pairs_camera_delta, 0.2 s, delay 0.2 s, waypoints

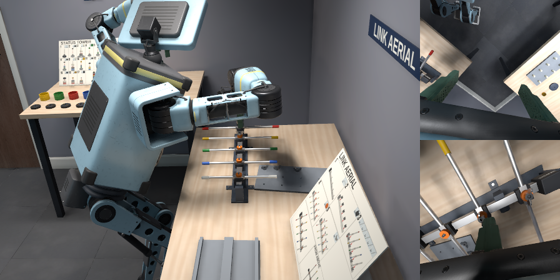R 127 -63 1707, 7 89 45, 31 -45 84, 0. L -216 -406 1893, 7 89 46, -43 -39 81, 110. Base. Camera 1628, -7 -89 -46

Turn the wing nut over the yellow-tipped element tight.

R: position x=+18 y=+18 z=-4 rotation rx=-1.1 ry=-11.7 rz=-6.0 | L: position x=+0 y=+0 z=+0 | base forward=+0 left=+0 turn_left=+0.0
